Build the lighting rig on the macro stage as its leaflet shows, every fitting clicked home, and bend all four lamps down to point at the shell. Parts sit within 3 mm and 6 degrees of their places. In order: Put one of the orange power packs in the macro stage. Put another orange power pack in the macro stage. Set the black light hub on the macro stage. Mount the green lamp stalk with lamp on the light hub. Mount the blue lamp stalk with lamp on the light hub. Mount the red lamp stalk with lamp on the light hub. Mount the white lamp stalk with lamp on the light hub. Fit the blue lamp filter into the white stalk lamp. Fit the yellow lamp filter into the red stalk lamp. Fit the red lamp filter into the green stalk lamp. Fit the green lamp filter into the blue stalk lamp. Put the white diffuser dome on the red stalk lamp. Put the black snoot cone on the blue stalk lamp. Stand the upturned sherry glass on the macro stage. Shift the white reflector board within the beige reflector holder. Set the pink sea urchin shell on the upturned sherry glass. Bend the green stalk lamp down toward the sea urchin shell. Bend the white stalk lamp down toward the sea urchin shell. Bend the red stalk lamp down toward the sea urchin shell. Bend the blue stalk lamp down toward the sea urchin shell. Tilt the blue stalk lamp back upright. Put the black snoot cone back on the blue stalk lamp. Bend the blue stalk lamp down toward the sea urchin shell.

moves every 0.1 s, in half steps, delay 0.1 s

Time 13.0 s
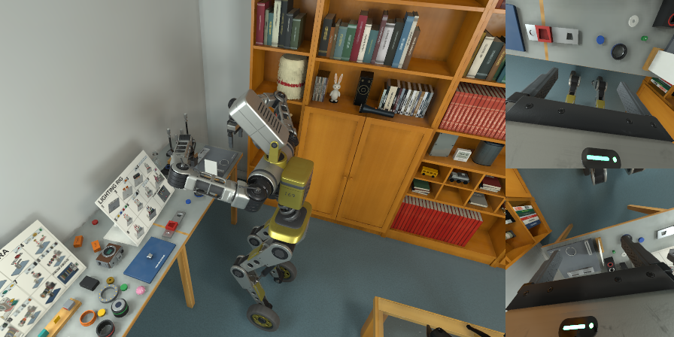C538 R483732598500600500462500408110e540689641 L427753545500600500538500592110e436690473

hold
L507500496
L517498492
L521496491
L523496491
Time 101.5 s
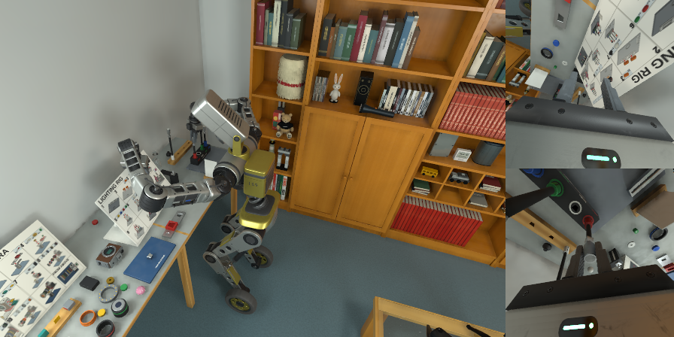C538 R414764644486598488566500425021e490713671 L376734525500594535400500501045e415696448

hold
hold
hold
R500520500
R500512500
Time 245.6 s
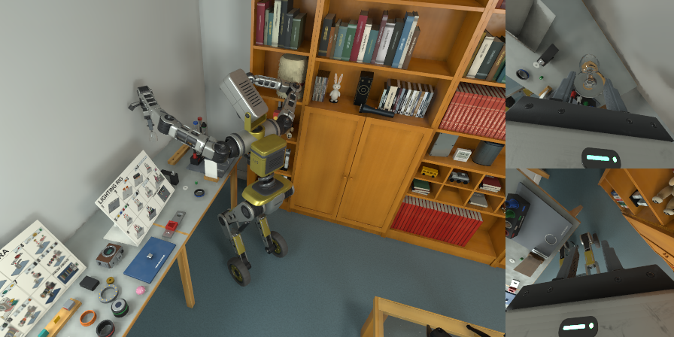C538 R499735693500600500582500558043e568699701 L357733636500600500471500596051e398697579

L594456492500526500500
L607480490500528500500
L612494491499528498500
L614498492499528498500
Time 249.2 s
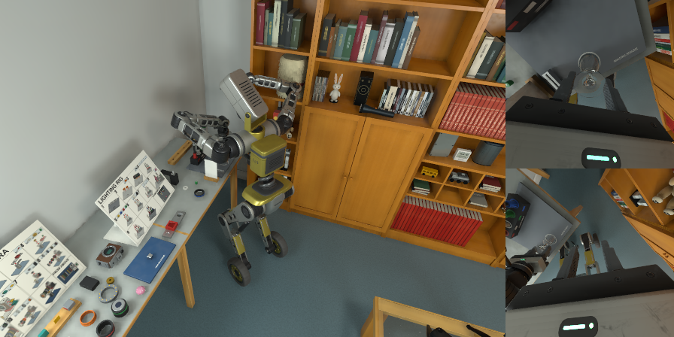C538 R499735693500600500582500558043e568699701 L461785648500600501590500544051e408705604

hold
hold
hold
L500502500500500500515
hold
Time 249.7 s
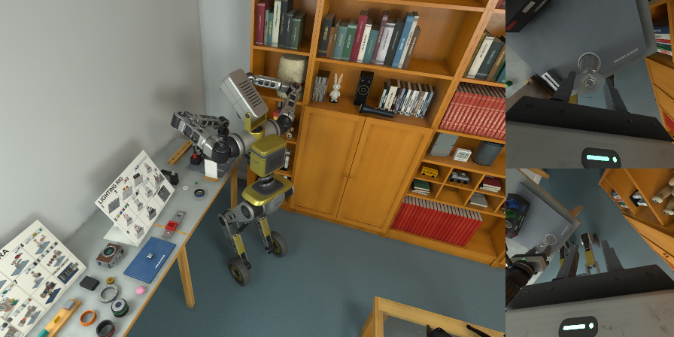C538 R499735693500600500582500558043e568699701 L461785648500600501590500544051e408706605

L500502500
hold
L500490500
L500472500
L497452502500494500500
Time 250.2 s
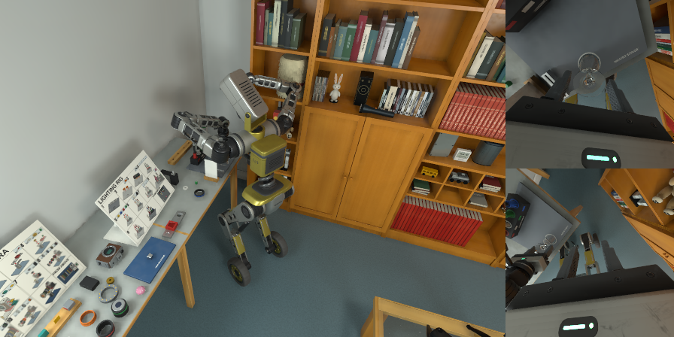C538 R499735693500600499582500558043e568699701 L461785648500600501590500544066e408706605

L495438506500486500500
L491430511499472498500
L485424517499456498500e506458484
L482422520500448500500e510452483
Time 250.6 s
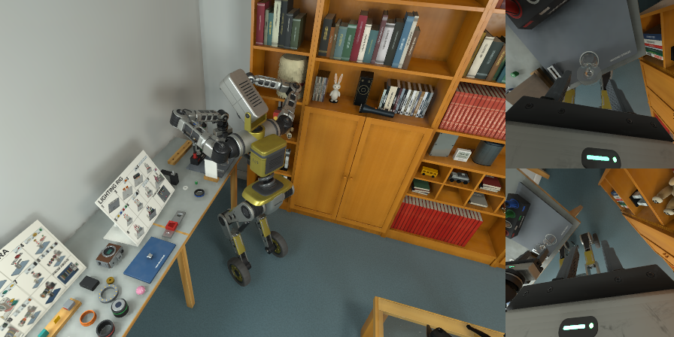C538 R499735693500600500582500558043e568699701 L460773649500600501584499554066e408700601

L482424520500446500500
L485432517500452500500
L487446513500462500500
L492466510500476500500
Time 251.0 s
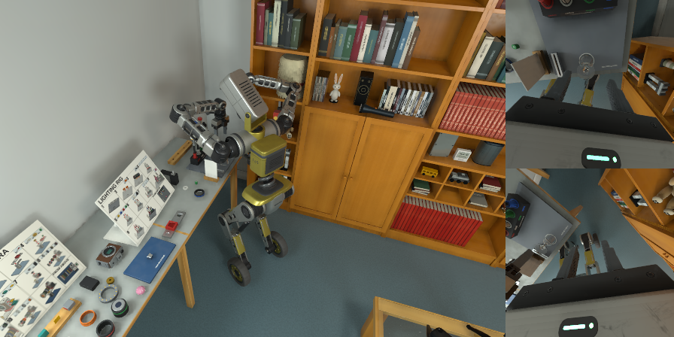C538 R499735693500600500582500558043e568699701 L456757653500600501558499581066e410691598

L496486505
hold
hold
hold
hold
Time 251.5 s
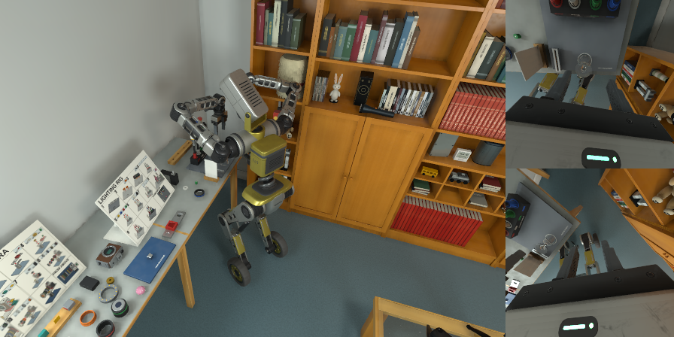C538 R499735693500600500582500558043e568699701 L455752654500600501549499587066e411689598

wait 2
B495500504
B483500514
B468499527
L501498494 B455498538
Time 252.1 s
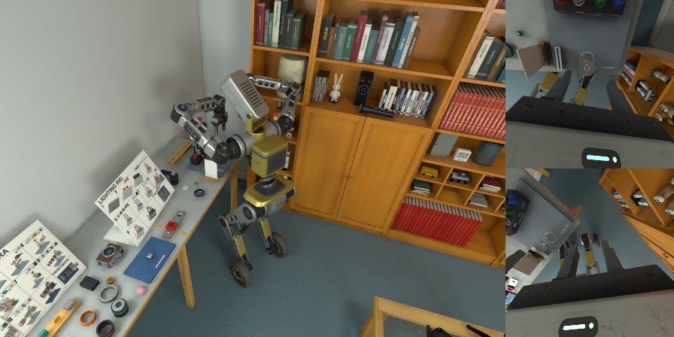C538 R499735689500600499580501560043e568699700 L456753650500600501547499588066e412689594

R501498497 B448498544
B449498543
B458499536
B472499524
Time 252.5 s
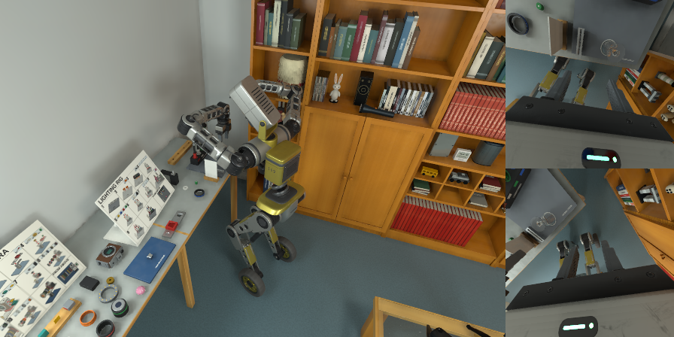C538 R502735671500600500572500569043e569699691 L464752626499600501536499593066e427689567

B489500512
R499502503 L500502504 B501500512
B506500525
L497500499 B507500543
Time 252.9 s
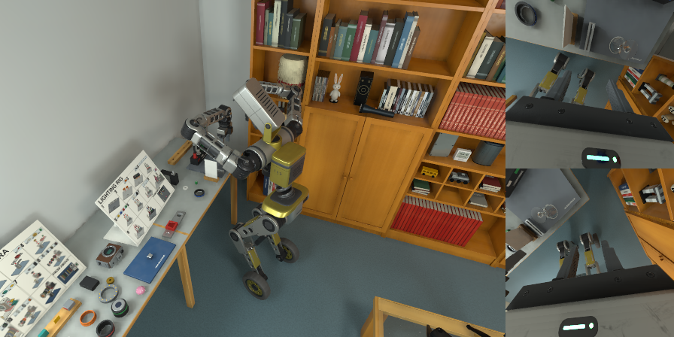C538 R500735667500600499568501573043e568699688 L465753620499600501531499595066e433689556

R499500498 B507500557
R497500499 B507501565
B507501566
B507501561
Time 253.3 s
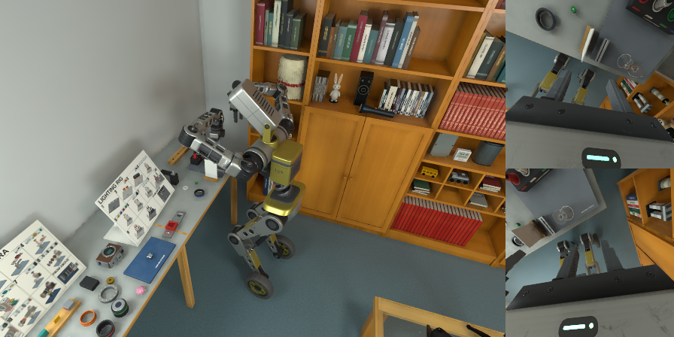C538 R481735661500600499555501584043e546699693 L454752609499600501514499599066e433689542

R500500500 B506500551
B505500537
B502500520
R502500502
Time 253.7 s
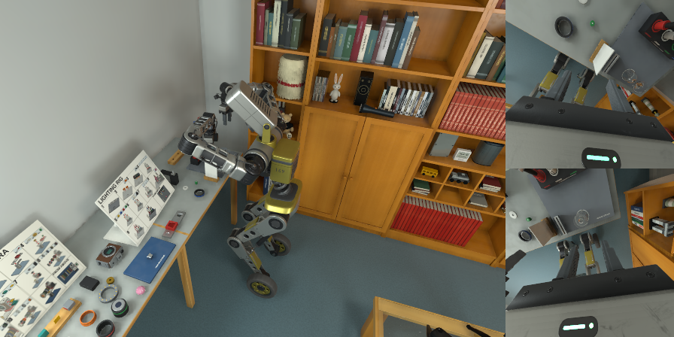C538 R466735653500600500543500590043e524699694 L447752598499600501500499600066e436689527

L502500502
hold
hold
hold
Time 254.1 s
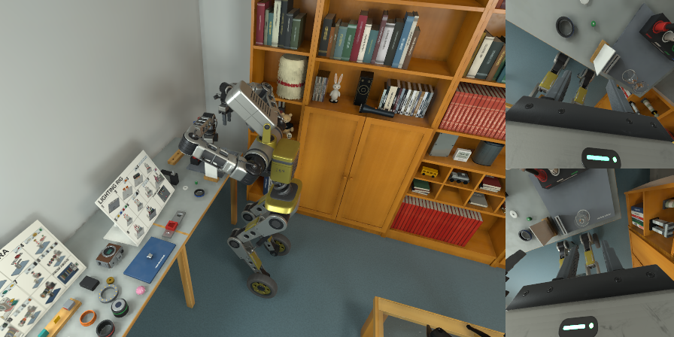C538 R466735653500600499543500590043e523699694 L447752598499600501500499600066e436689527

hold
E501500
E507500
E513500
E513500
hold
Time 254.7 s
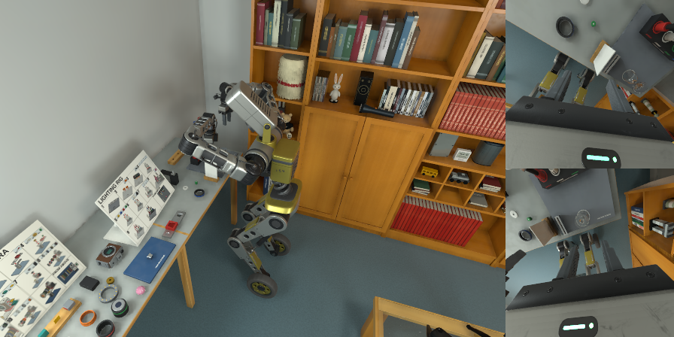C538 R466735653500600499543500590043e523699694 L447752598499600501500499600066e436689527

hold
hold
hold
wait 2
R499508524
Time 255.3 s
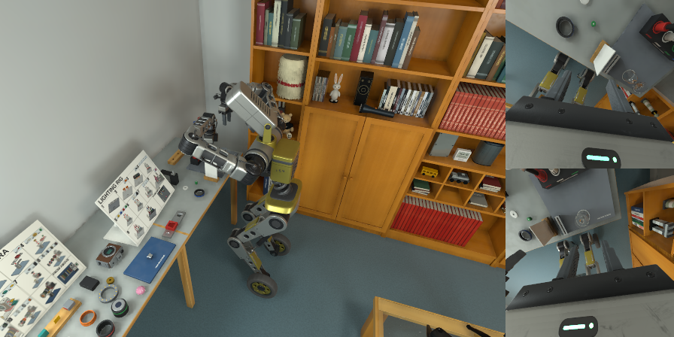C538 R466735653500600499543500590043e523699694 L447752598499600501500499600066e436689527

R498518552
R497526578
R497530592
R496532596
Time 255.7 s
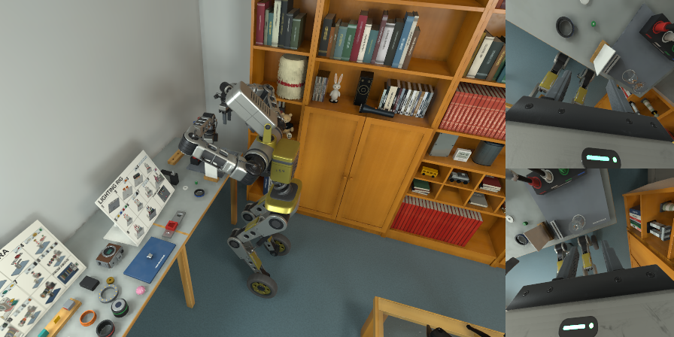C538 R466738663500600499543501590043e527703696 L447752598499600501500499600066e436689527

R496532598
R496532598
R496532598
R496530596e516512503
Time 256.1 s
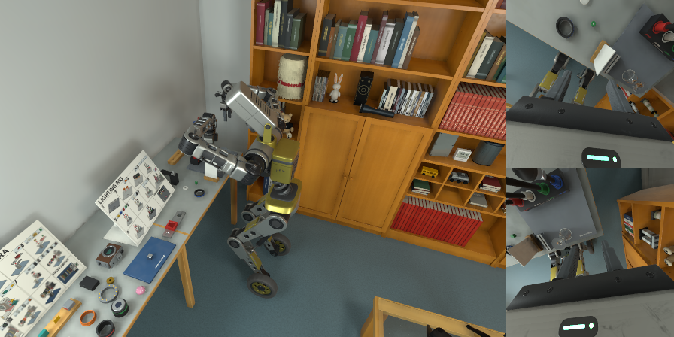C538 R465745684500600499543501590043e533709699 L447752598499600501500499600066e436689527

R495530592e508506502
R497524578
R498518558
R497510530
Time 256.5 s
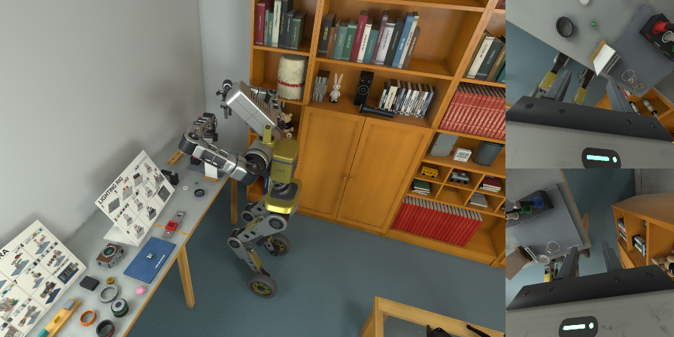C538 R464751703500600499543501590043e535711699 L447752598499600501500499600066e436689527

R498502510
hold
hold
L497514516500514500460
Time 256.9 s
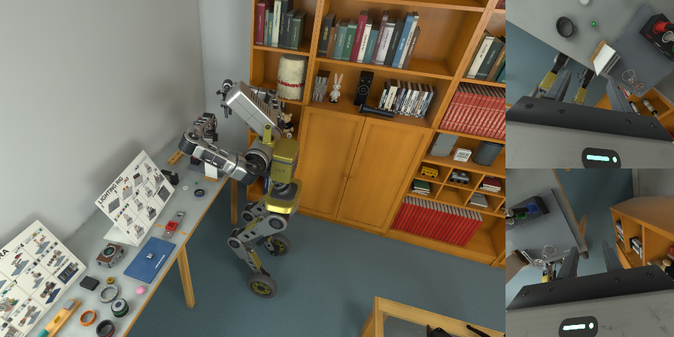C538 R464752707500600499543501590043e534712699 L447753598499600501500499600066e436689527

L493528532500528500500
L490544546498538498500
L488550548498542498500
L491552534500530500500
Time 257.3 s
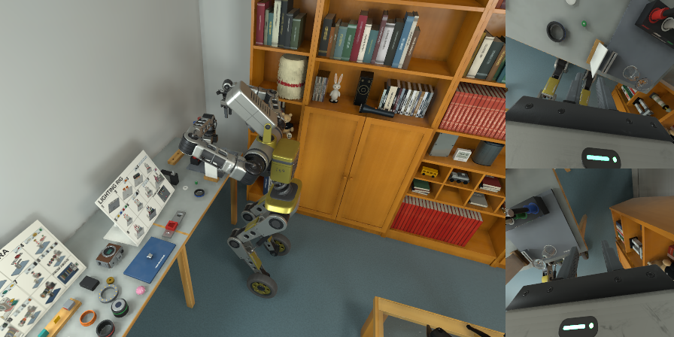C538 R464752707500600500543500590043e534712699 L446758604500600500517500598026e435693533

L497544516500514500500
L500526504
hold
hold
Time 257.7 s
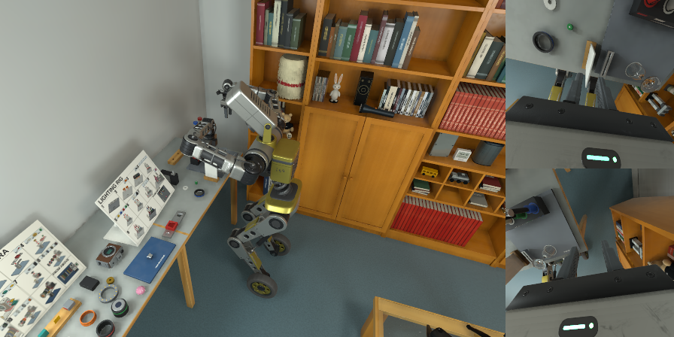C538 R464752707500600500543500590043e534712699 L445767609501600499532500595026e434699539

hold
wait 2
L498498500
hold
hold
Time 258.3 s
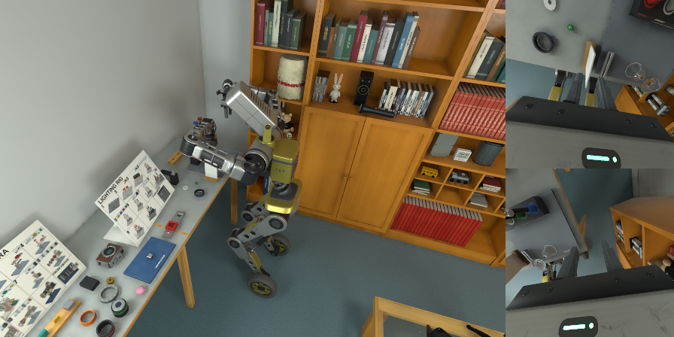C538 R464752707500600499543500590043e534712699 L444767609500600500531500595026e434699538

hold
L500522500498502502500
L500546498494502504500
L500558498
L500556500
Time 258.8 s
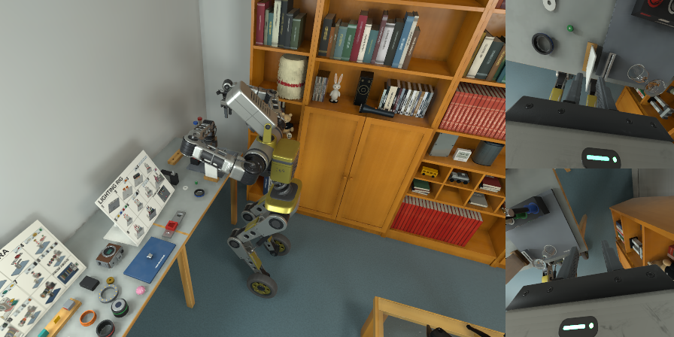C538 R464752707500600499543500590043e534712699 L444771608499600498532503595026e433701540

L500546500e498516510
L500534500
L500516500
L500506500
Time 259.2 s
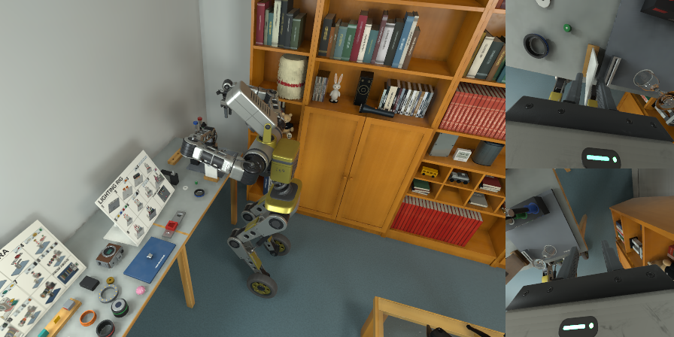C538 R464752707500600499543500590043e534712699 L444781608499600497532503595026e433705542

hold
hold
L500500500500500500474
hold
hold
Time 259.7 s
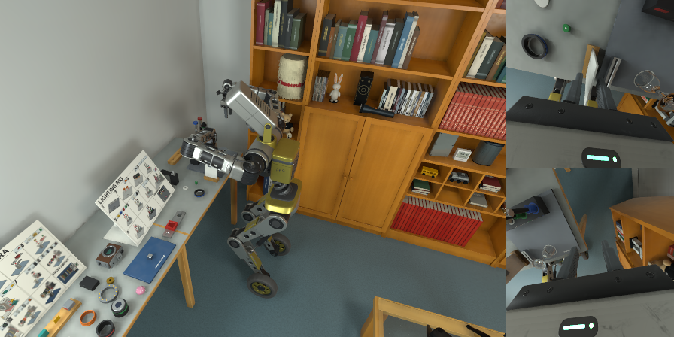C538 R464752707500600499543500590043e534712699 L444782608499600497532503595015e433706542

hold
L500488500
L502470500
L500448500
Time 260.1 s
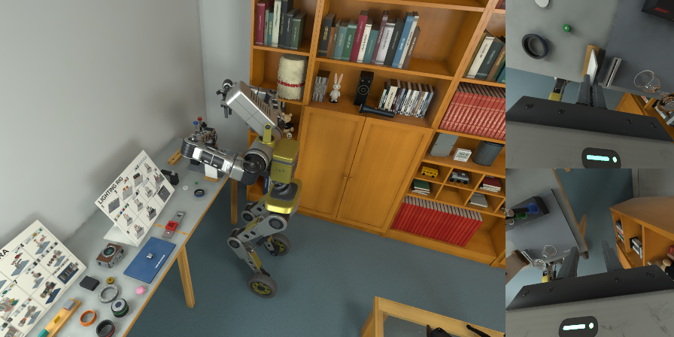C538 R464752707500600499543500590043e534712699 L444781608499600497532503595002e433705542

L500430500
L500414500
L500406500498500498500
L507412516500500496500
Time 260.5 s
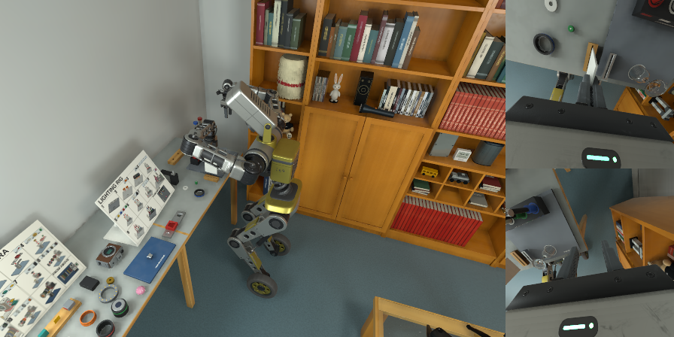C538 R464752707500600499543501590043e534712699 L444767608498600497532503595002e434699540

L520430543500500494500
L528468563500500492500
L530516567502500492500e520514563
L522556551502500494500
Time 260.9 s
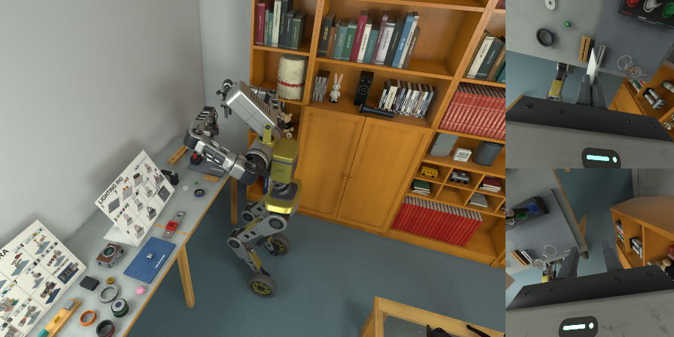C538 R464752707500600500543500590043e534712699 L448753616503600497532502595002e438694546

L511576526502500496500
L502574506
L500562500
L500540500
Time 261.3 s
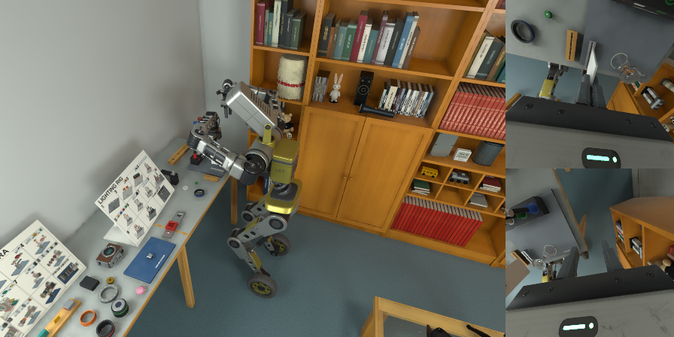C538 R464752707500600499543500590043e534712699 L451766623506600498532500595002e438702553

L500518500
hold
hold
L502506498
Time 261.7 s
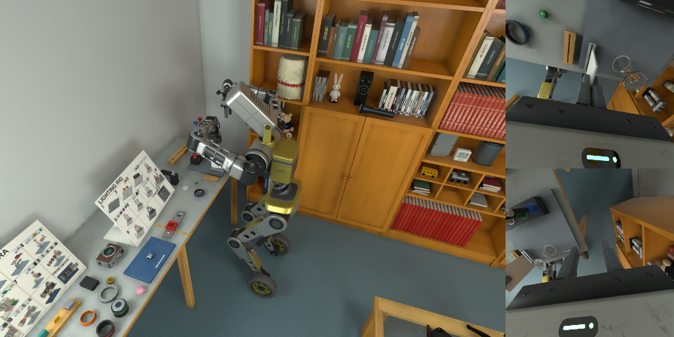C538 R464752707500600499543500590043e534712699 L451772623506600498532500595002e438704554

L502514498
L502514498
L500510500
L500510500
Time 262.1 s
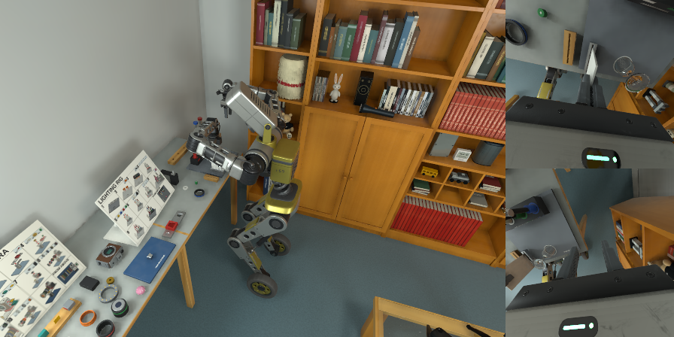C538 R464752707500600499543500590043e534712699 L451774623506600498532500595002e438705554

L500510500
hold
hold
hold
L496500502
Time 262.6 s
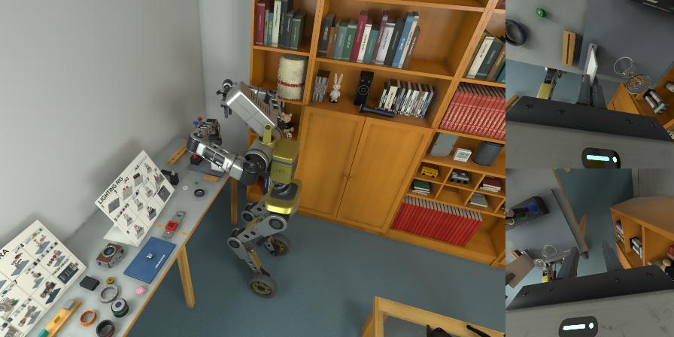C538 R464752707500600499543500590043e534712699 L451775623506600498532500595002e437706554

L492502502
L496504502502500504500
L504504498502500508500
L510506498504500510500
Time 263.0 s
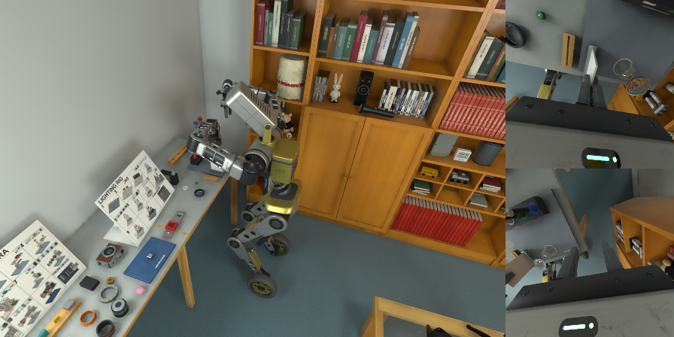C538 R464752707500600499543500590043e534712699 L450776623504600498532500595002e437706554

L510510496504500508500
L506512498
L502512500
L502512500
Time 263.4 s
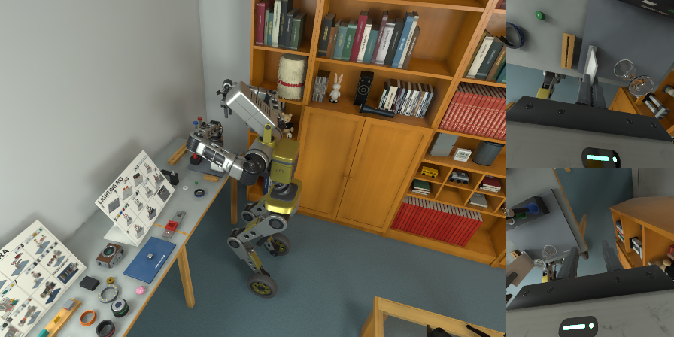C538 R464752707500600499543500590043e534712699 L452778622499600501532500595002e437705553

L502512500
hold
L502504500
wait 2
L502504500498500498509
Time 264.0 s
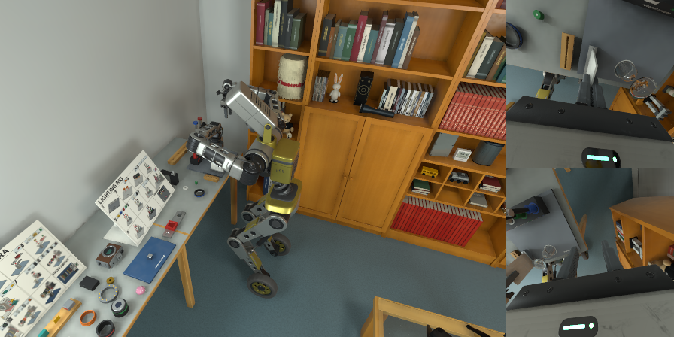C538 R464752707500600499543500590043e534712699 L452779622499600501532500595002e437706554

hold
L502504500500500500500
L502504498500500500509
hold
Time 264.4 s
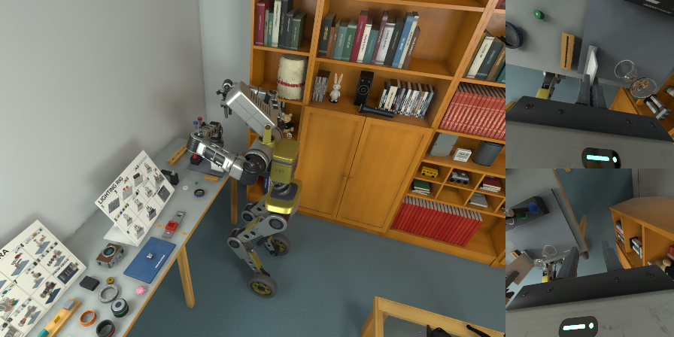C538 R464752707500600499543500590043e534712699 L452779622500600500532500595003e438706554

hold
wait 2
L502504500500500500514
hold
hold
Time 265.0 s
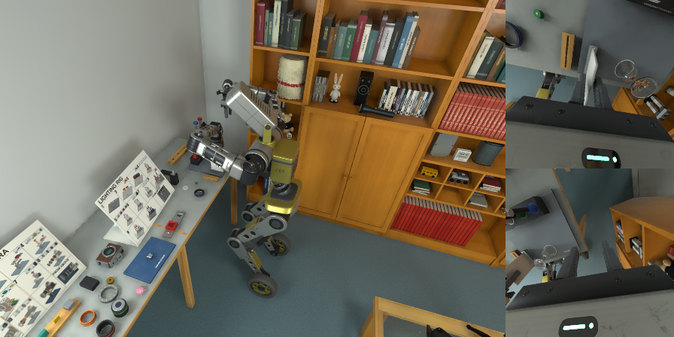C538 R464752707500600499543500590043e534712699 L452780622500600500532500595017e438706554

hold
L498486500
L498464500e504476494
L500450500
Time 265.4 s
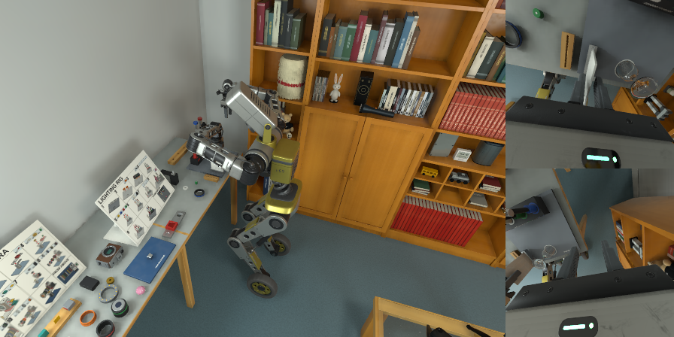C538 R464752707500600499543500590043e534712699 L452779622500600500532500595017e438706554

L502446500
R500502500 L500460500
L500480500
hold
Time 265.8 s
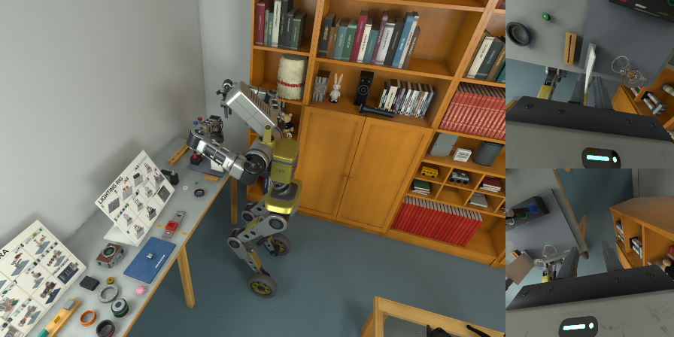C538 R464752707500600499543500590043e534712699 L452769622499600500532500595017e439700553

hold
hold
L485494473498492500540
L470488443498484500540
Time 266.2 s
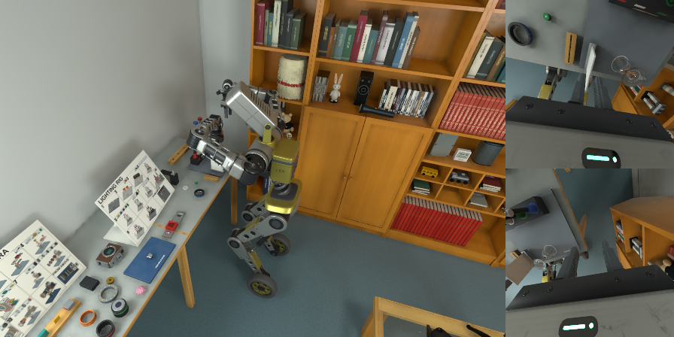C538 R464752707500600499543501590043e534712699 L452768622499600500532500595017e439700553

L457480420498476500533
L455478408496472498500e483476413
L450476402494470498500
L450476400494472500500
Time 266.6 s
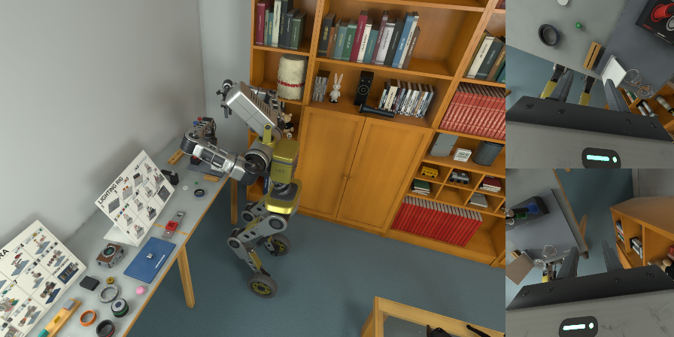C538 R464753707500600499543501590043e534712699 L443764604500600498514502599058e435696537

L450476398494472500500
L450476400494470500500
L448476400492470500500e511488414
L448476400492472502500e515488417
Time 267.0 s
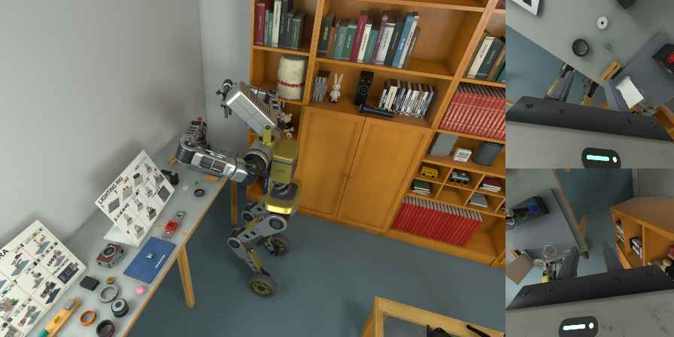C538 R464752707500600499543501590043e534712699 L432759583501600494492506599058e434694517

L450476400494472502500e519494419
L450476400494470502500
L448476400494470502500
L448476402494470502500
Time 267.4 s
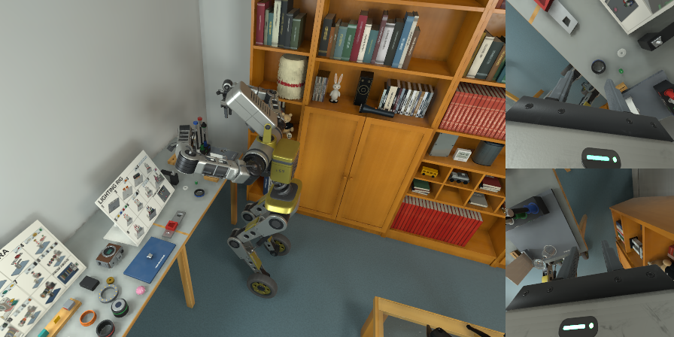C538 R464753707500600499543501590043e534712699 L421754561501599490471510595058e438693499

L450476400492472502500
L450476400492472502500e528504447
L450476400494472504500e528504451
L452478400494472504500e526508455
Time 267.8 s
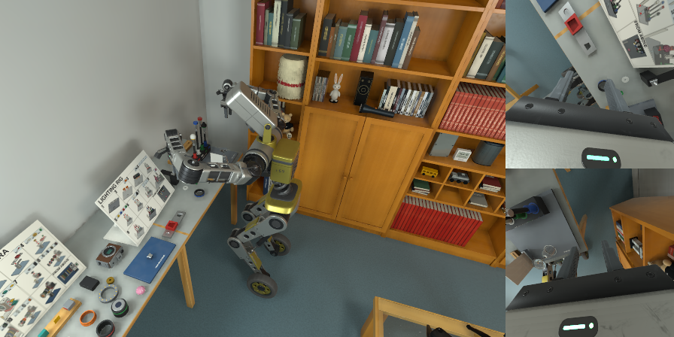C538 R464752707500600499543501590043e534712699 L410749540502599486451513586058e443695485

L456482396492472504500
L460484393492472504500
L464486393494474504500
L468490391494476504500
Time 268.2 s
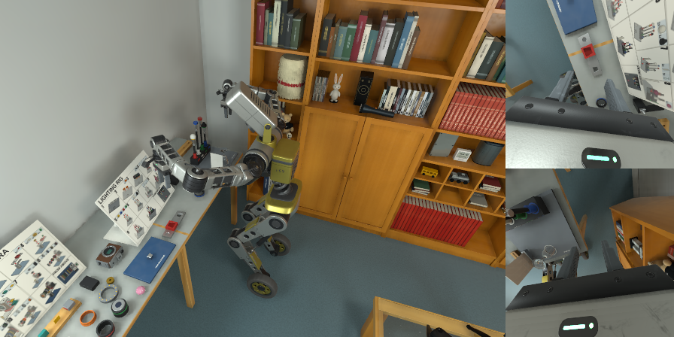C538 R464752707500600499543501590043e534712699 L401745517503598483434515574058e449697476

L474496389494476504500e527516465
L478498389494476504500e527516467
L482500387494478506500e527522467
L486504386494480504500e525522471
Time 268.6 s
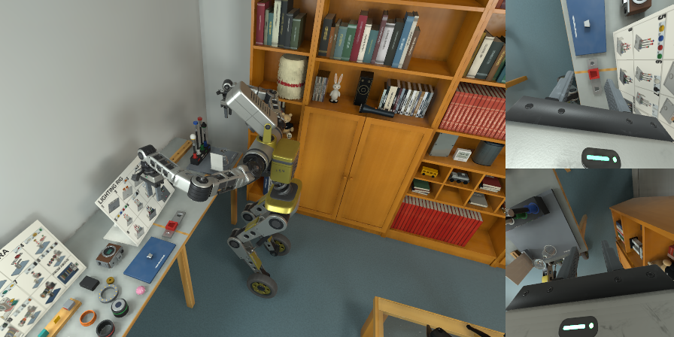C538 R464752707500600499543501590043e534712699 L396744493503598480421515560058e454701468

L490508386494482504500e525522473
L492508388494482504500e523520477
L492508388494482504500
L492508386494482504500
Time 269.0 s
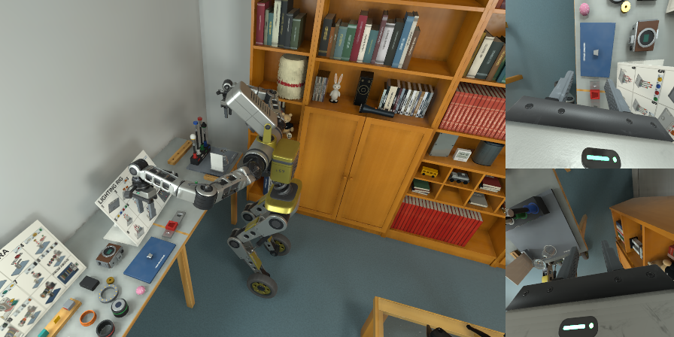C538 R464752707500600499543501590043e534712699 L394745469503597477413514548058e459706462

L492510386494480506500
L492510388496480506500
L492510388496482504500
L490514388494482506500
